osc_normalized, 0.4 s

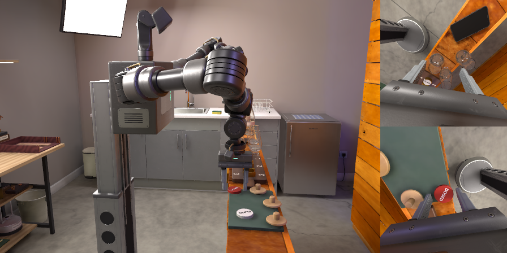R 417 -260 1028, 0 0 -100, -100 0 0, 59. L 439 311 1198, 0 0 -100, 91 41 0, 82. Base. Camera 399 -1245 1431, -13 97 -19, 99 13 -1

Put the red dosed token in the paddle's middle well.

[0.000, 0.001, -0.017, 0.000, 0.001, -0.007, -0.07, 0.000, 0.000, 0.000, 0.000, 0.000, 0.000, -0.49, 0.000, 0.000, 0.000]
